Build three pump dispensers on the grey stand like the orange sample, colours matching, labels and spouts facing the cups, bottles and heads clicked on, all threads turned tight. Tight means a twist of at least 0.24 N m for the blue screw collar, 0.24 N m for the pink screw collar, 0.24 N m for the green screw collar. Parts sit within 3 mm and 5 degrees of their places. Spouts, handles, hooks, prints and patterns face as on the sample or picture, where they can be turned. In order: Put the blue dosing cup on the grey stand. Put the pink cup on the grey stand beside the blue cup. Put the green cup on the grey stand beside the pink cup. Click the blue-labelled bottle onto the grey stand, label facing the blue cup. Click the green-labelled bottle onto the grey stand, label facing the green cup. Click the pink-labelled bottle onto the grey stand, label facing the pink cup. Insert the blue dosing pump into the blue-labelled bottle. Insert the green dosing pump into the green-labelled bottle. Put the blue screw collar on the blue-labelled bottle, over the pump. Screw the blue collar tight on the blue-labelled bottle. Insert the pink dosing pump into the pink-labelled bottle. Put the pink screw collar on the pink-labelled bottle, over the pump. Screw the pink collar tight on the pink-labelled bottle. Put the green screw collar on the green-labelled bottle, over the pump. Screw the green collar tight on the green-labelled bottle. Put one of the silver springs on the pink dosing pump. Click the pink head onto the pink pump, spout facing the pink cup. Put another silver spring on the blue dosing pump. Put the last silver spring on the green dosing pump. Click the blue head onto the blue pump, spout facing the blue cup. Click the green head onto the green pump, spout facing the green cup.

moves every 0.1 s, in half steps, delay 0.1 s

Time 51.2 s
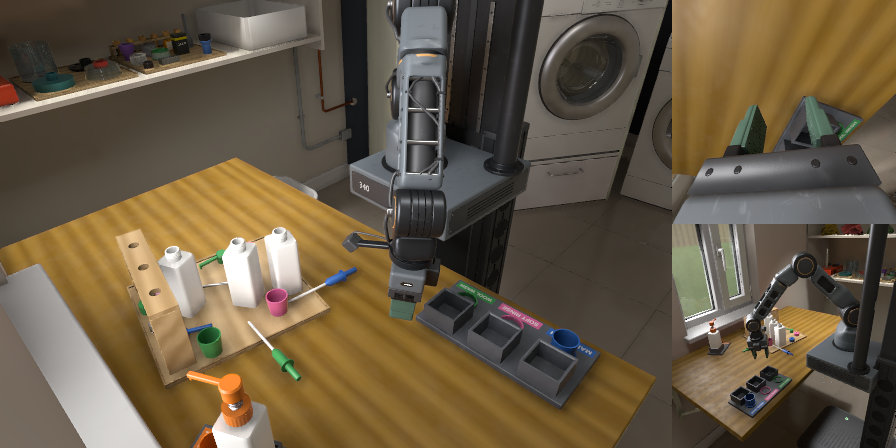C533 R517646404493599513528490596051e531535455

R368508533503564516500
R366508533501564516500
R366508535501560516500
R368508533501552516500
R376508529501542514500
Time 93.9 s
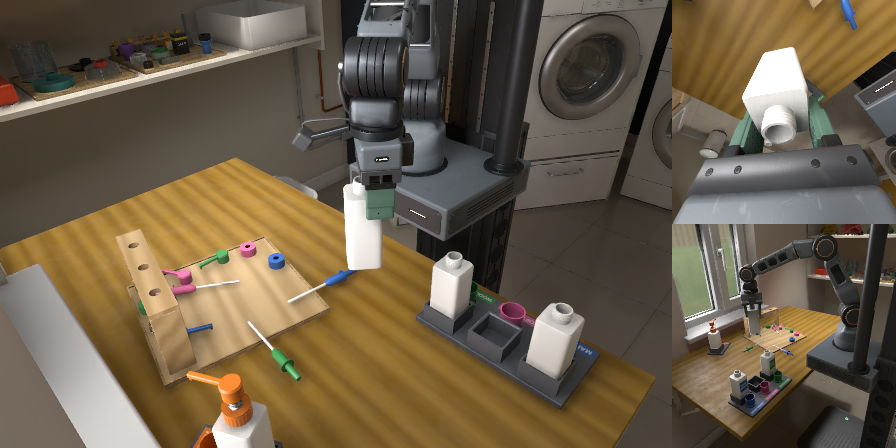C533 R512593398501600501499499600052e529520477

R625514477500562500500
R625522477498562500500
R621532477498560498500
R617542478500560498500
R607558480500552498500
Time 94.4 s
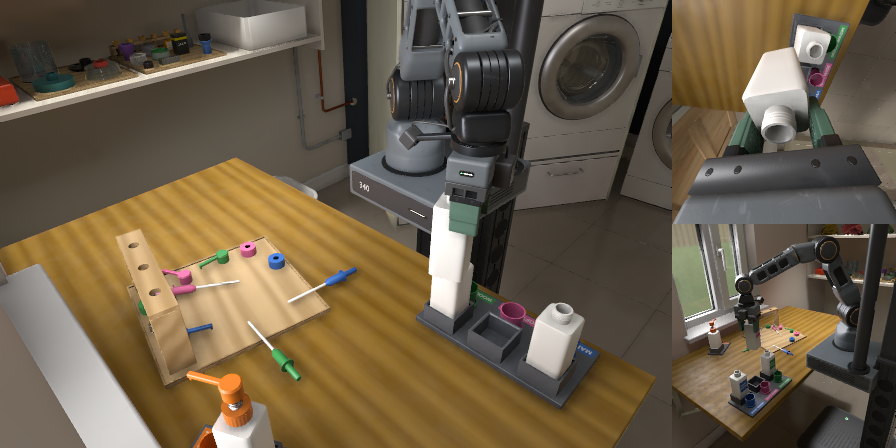C533 R544599393501600501551499586052e539521473

R591576483500542500500
R561592487500526500500
R532598492500512498500
R510586497498504498500
R502562500
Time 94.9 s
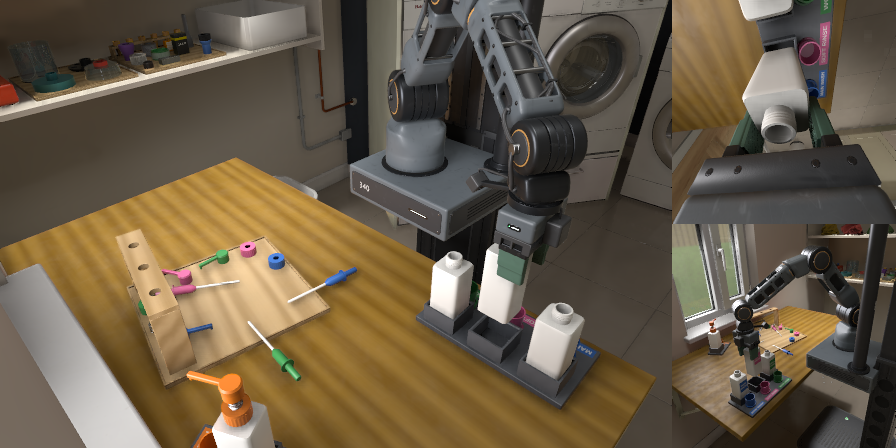C533 R562620389501600501572498569052e547529463

R500532502
hold
R498500500
hold
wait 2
R500514500
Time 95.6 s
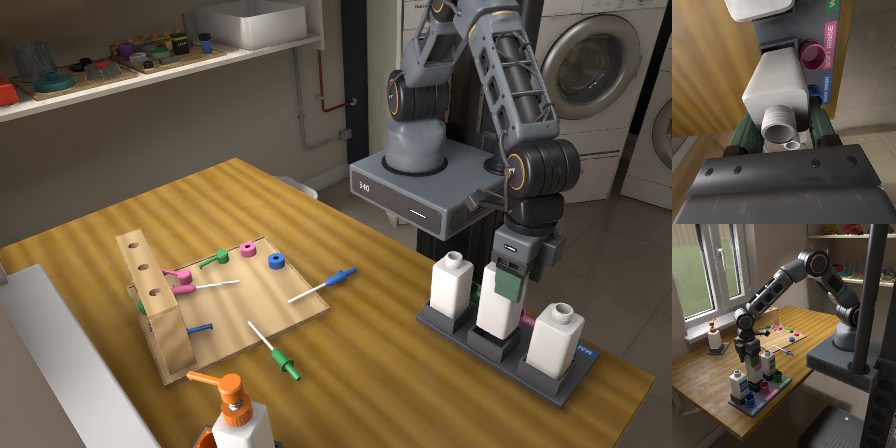C533 R562626389501600500572499569052e548531460

R500528500
R500536500
R500536500
R500536500
R500534500
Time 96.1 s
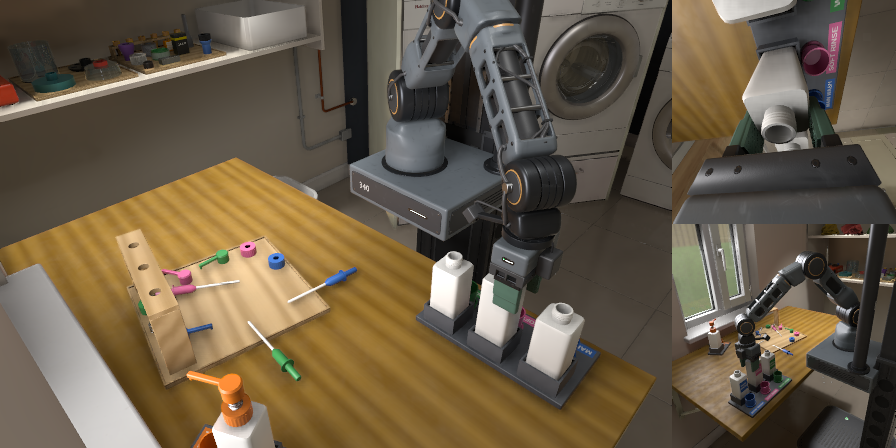C533 R562633389501600500572499569052e548534457

R500530500
R500526500
R500526500
R500532500
R500534500
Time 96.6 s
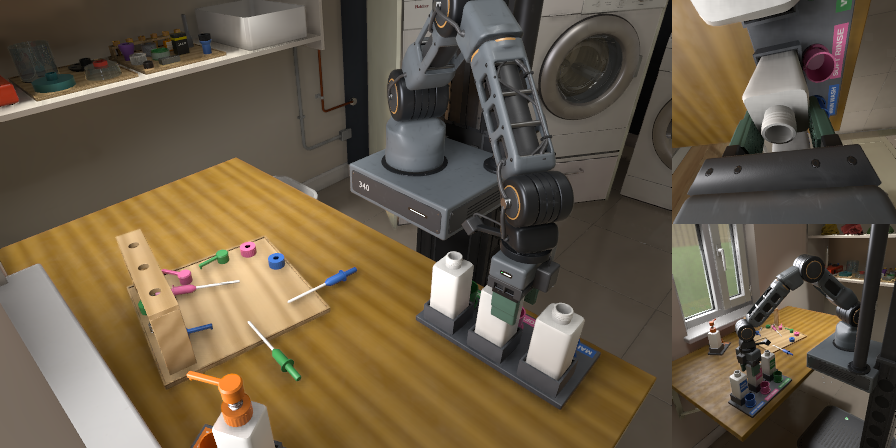C533 R562637389500600501572499569052e549537454

hold
hold
R500536500
R500538498
hold
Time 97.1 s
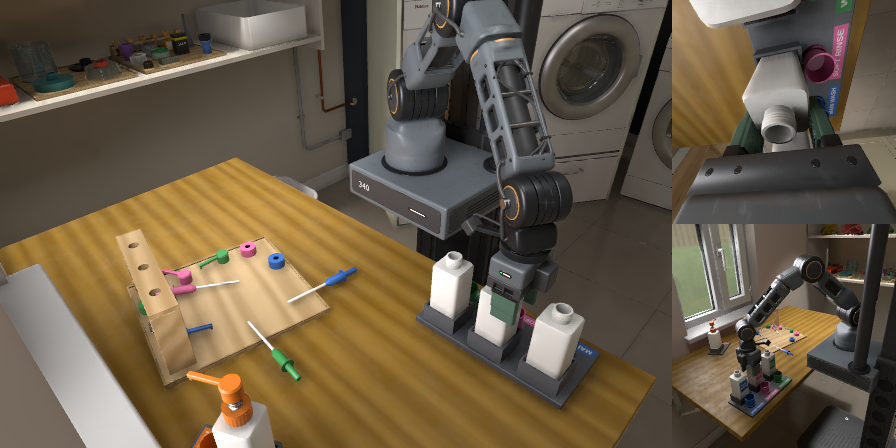C533 R561638389501600501572499569052e549537454

hold
R500524500
R500512500500500500510
R500508500
hold
hold
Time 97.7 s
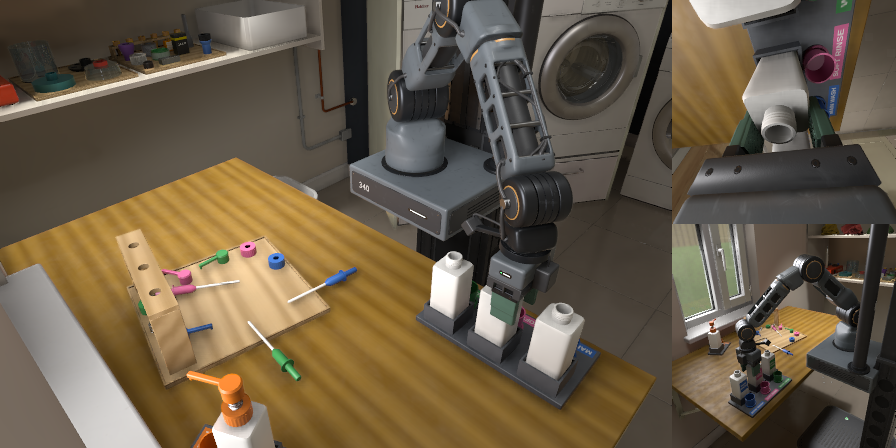C533 R561638389501600501572499569052e549536455

hold
R500498500
hold
hold
hold
R500476500
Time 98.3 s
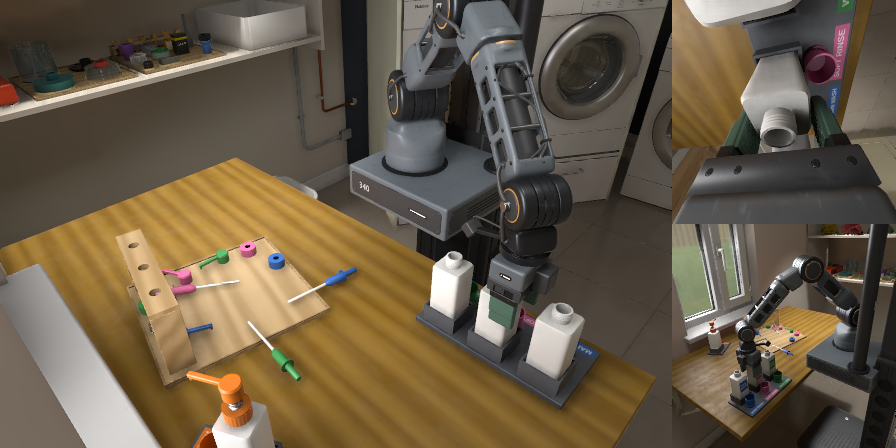C533 R562638389501600501572499569062e549537454

R500452500
R492426508500496500500
R479420519500490500500
R454432542500476500500
R431456562500460500500
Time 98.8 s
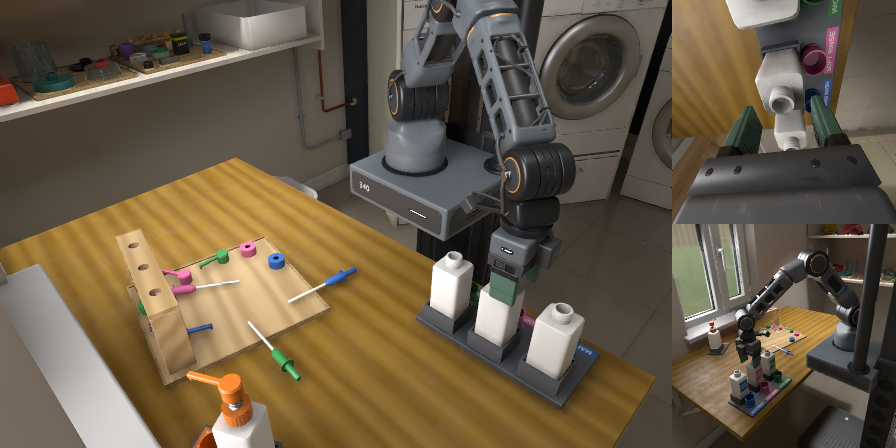C533 R560625391501600501570499571062e547530461

R412484579500446500500
R403504587500438500465
R399520591500434500500
R399530591500434502500
R401534591502434502500
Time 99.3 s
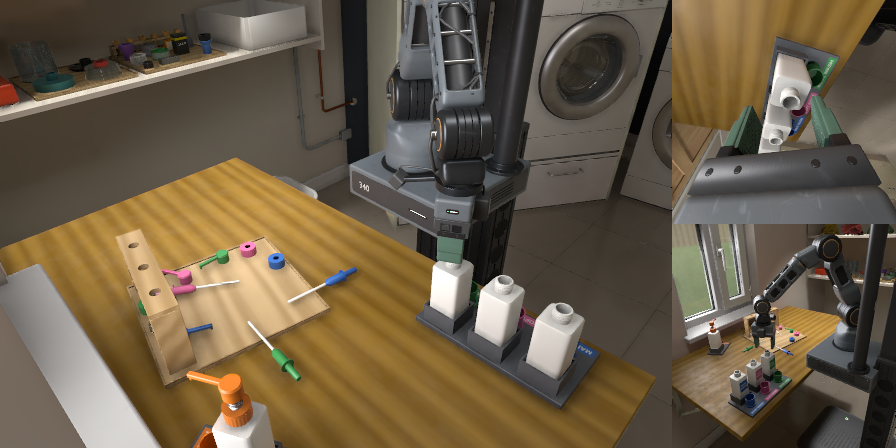C533 R538621411501600500530500595058e538519477

R401534589502434502500
R401538589500434500500
R401544589500434502500
R407556583502434502500
R416570576502438502500
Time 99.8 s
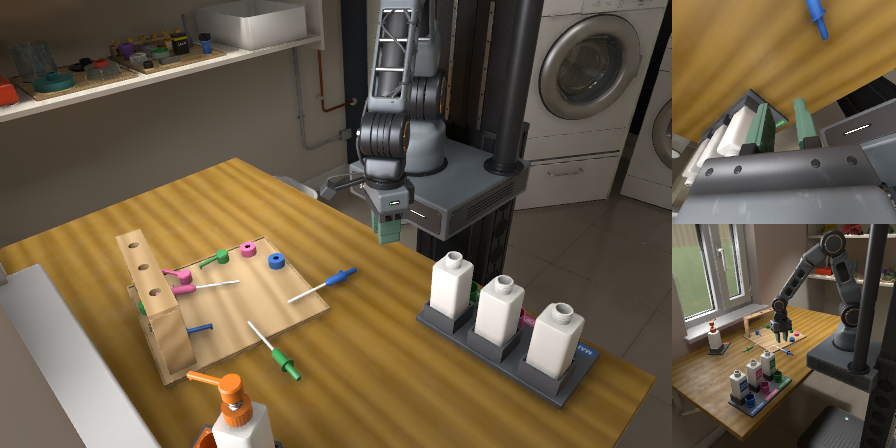C533 R513631433501600500472501596027e529517485

R435588557502454502500
R458598538500474502500
R479588519500488500500
R494568508
R498538500
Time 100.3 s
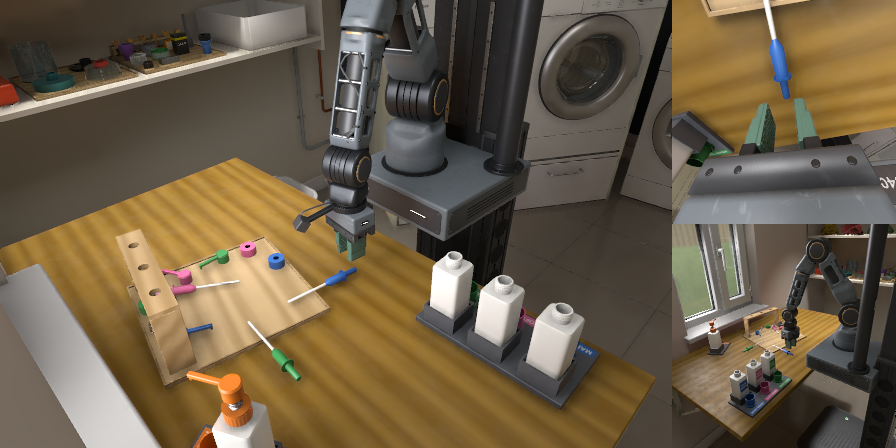C533 R498652446501600500441500581027e515525474

hold
hold
hold
R502516500
R502534500500500502494
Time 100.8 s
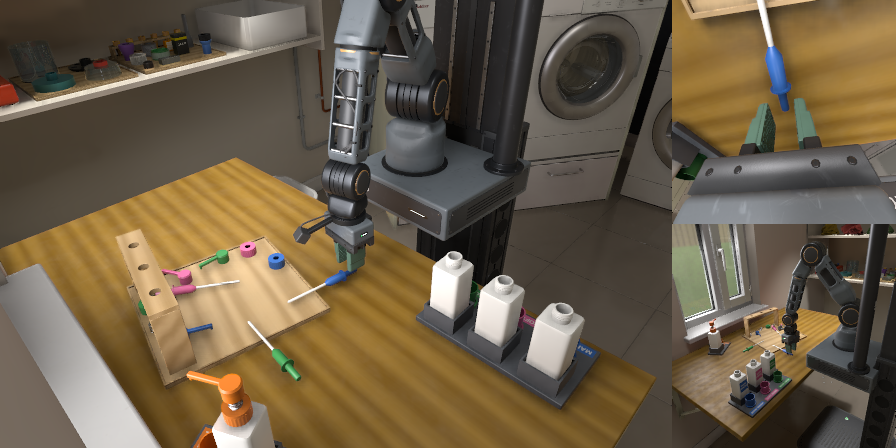C533 R498657446501600500441500581027e513528471

R500540500
R500532500
R500518502
R500506500500500500495
hold
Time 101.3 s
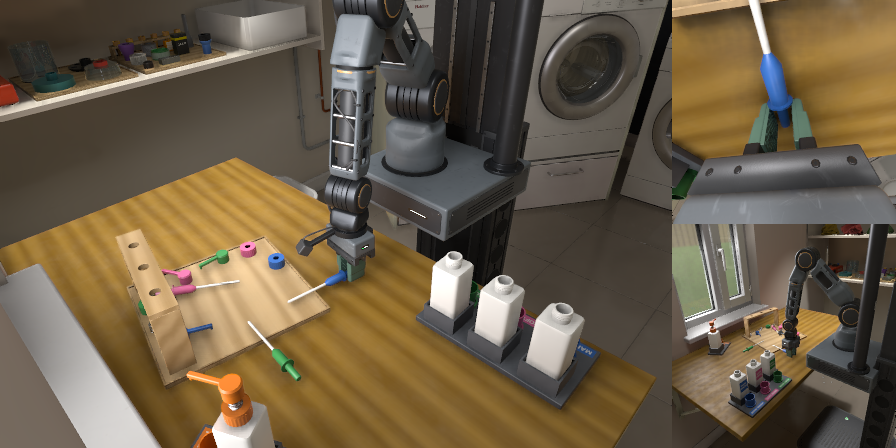C533 R498664446500600501441500581021e510533465

R500500500500500500494
hold
R500500500500500500497
hold
R500500500500500500497
hold
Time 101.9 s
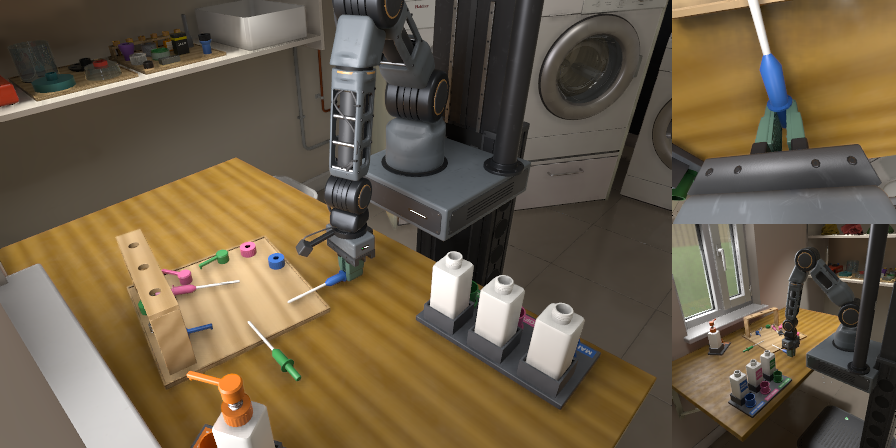C533 R498664446500600501441500581010e510533465

hold
R502480498500502498500
R509458490
R528438465501504490500
R547430438501508480500
R561428413500512468500
